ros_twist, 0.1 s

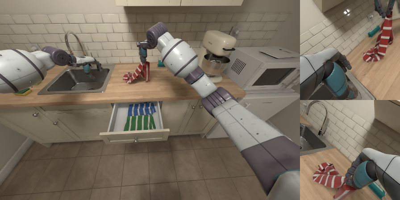R 926 -21 1136, 22 7 -97, 93 30 23, 0, tips 21 47 154, 30 64 155, 6 62 155. L 893 332 1062, 23 -10 -97, -88 41 -26, 64, tips 21 -15 153, 30 -100 155, 6 -100 154. Base. Head -5 45. Camera 196 -7 1448, 70 -6 -71, -9 -100 0

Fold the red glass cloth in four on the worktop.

right_twist: {linear: {x: -0.003, y: -0.005, z: 0.155}, angular: {x: 0.13, y: -0.24, z: 0.04}}
right_gripper: {position: 0.000}
right_thumb: {thumb_x: 0.000, thumb_y: 0.000, thumb_z: 0.000}
right_index: {index_x: 0.000, index_y: 0.000, index_z: 0.000}
right_middle: {middle_x: 0.000, middle_y: 0.000, middle_z: 0.000}
left_twist: {linear: {x: 0.000, y: 0.000, z: 0.000}, angular: {x: 0.00, y: 0.00, z: 0.00}}
left_gripper: {position: 0.065}
left_thumb: {thumb_x: 0.000, thumb_y: 0.000, thumb_z: 0.000}
left_index: {index_x: 0.000, index_y: 0.000, index_z: 0.000}
left_middle: {middle_x: 0.000, middle_y: 0.000, middle_z: 0.000}
cmd_vel: {linear: {x: 0.000, y: 0.000}, angular: {z: 0.00}}
head: {pan: 0.00, tilt: 0.00}
